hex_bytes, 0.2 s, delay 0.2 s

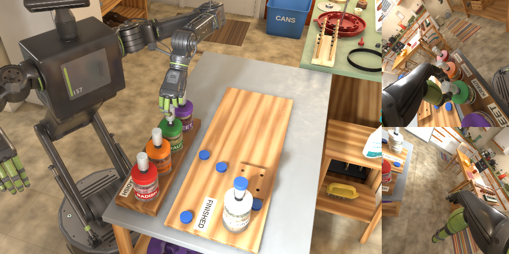R -446 709 610, 0 100 0, 65 0 -76, 96, tips 15 -12 123, 21 106 124, 4 106 125, -13 107 122, -28 104 102. L -73 782 940, 1 100 0, 33 0 94, 25, tips 15 -26 124, 24 -65 125, 6 -66 125, -10 -43 56, -22 -42 51. Base. Camera 991, 0 68 74, 100 0 0

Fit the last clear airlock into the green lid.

8018048018008008000008008008008008008008008008008008008008008008007FD8037478007FE7F5A9F80284C8017FF7C27F98007B9800800800800800800800800800800
